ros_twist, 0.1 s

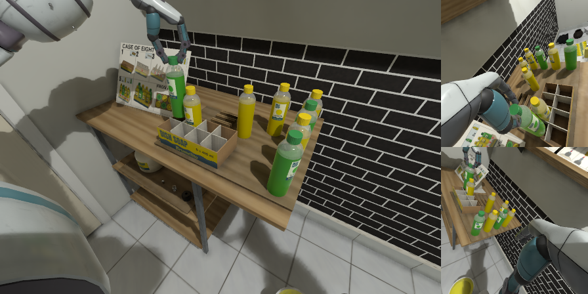R 576 -158 343, 0 0 -100, 77 64 0, 119, tips 21 -14 152, 30 130 154, 6 130 155. L 607 563 301, -1 1 -100, -85 53 1, 21, tips 21 -37 153, 30 -81 155, 5 -75 154. Base. Camera 244 55 451, 58 49 -65, 65 -76 0

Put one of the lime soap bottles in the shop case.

right_twist: {linear: {x: 0.000, y: 0.000, z: 0.000}, angular: {x: 0.00, y: 0.00, z: 0.00}}
right_gripper: {position: 0.119}
right_thumb: {thumb_x: 0.000, thumb_y: 0.000, thumb_z: 0.000}
right_index: {index_x: 0.000, index_y: 0.000, index_z: 0.000}
right_middle: {middle_x: 0.000, middle_y: 0.000, middle_z: 0.000}
left_twist: {linear: {x: -0.002, y: 0.002, z: -0.027}, angular: {x: 0.00, y: 0.00, z: 0.00}}
left_gripper: {position: 0.006}
left_thumb: {thumb_x: 0.000, thumb_y: 0.000, thumb_z: 0.000}
left_index: {index_x: 0.000, index_y: 0.000, index_z: 0.000}
left_middle: {middle_x: 0.000, middle_y: 0.000, middle_z: 0.000}
cmd_vel: {linear: {x: 0.000, y: 0.000}, angular: {z: 0.00}}
